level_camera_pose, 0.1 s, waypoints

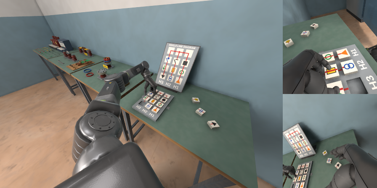R 412 174 105, -65 45 61, 74 20 64, 96, tips 15 -12 123, 21 106 124, 4 106 125, -13 107 122, -28 104 102. L 45 474 547, -22 90 -38, -86 1 51, 29, tips 15 -17 124, 15 -77 125, 6 -44 69, -10 -40 61, -22 -40 55. Base. Head 57 39. Camera 546, -2 65 76, 100 3 0
R603544276435545561574520564096t500500500i500500500m500500500r500500500l500500500 L511619387478590462414501551029t500500500i500500500m500500500r500500500l500500500 B500500500 E500500

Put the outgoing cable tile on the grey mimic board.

L526618377494586449401501515029t500499500i500501500m500501506r500500504l501502503 B499500500 E499500
